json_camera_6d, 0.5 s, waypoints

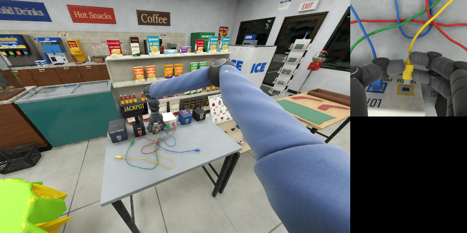R -145 125 958, 2 83 55, -91 24 -34, 6, tips 0 -16 159, 15 10 162, -15 15 160. Base. Head -14 33. Camera 685, 0 -83 -55
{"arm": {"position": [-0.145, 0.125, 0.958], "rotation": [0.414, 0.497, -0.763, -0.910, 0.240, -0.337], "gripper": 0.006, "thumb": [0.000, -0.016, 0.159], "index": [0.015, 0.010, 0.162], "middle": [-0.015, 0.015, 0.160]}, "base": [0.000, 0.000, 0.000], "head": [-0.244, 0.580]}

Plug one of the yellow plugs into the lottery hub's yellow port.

{"arm": {"position": [-0.148, 0.122, 0.964], "rotation": [0.402, 0.518, -0.755, -0.915, 0.238, -0.325], "gripper": 0.000, "thumb": [0.000, 0.010, 0.140], "index": [0.015, -0.013, 0.147], "middle": [-0.015, -0.006, 0.148]}, "base": [0.000, 0.000, 0.000], "head": [-0.244, 0.580]}
